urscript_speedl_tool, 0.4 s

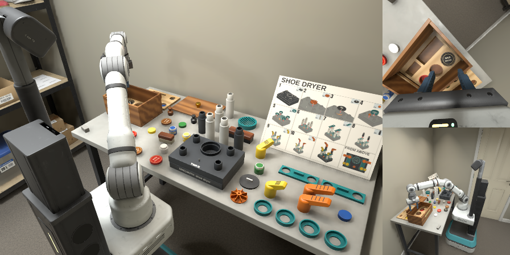R -361 603 1351, 0 100 1, -27 -1 96, 56. Base. Camera 752, -2 55 83, 100 4 0

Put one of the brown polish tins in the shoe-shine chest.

speedl(in_tool([-0.140, -0.212, -0.022, 0.00, -0.01, -0.06]), a=5)
rq_move(106)
set_base([0.000, 0.000, 0.000])
